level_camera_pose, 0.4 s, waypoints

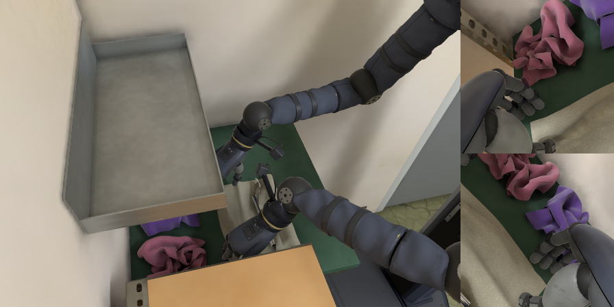R -14 777 536, 0 100 0, -83 0 -56, 40, tips 15 19 124, 21 74 126, 4 74 125, -13 75 122, -28 77 110. L 25 778 352, 0 100 0, 91 0 42, 40, tips 15 -20 124, 21 -74 125, 4 -74 125, -13 -75 122, -28 -77 110. Camera 818, 0 76 64, 100 1 0
R496694384500600500417500444040t500500500i500500500m500500500r500500500l500500500 L506694338500600500591500542040t500500500i500500500m500500500r500500500l500500500

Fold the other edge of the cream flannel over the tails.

R499694384500600500416500445056t500491500i500510500m500510500r500510500l500509500 L509694338500600500591500541056t500510500i500491500m500491500r500490500l500492500
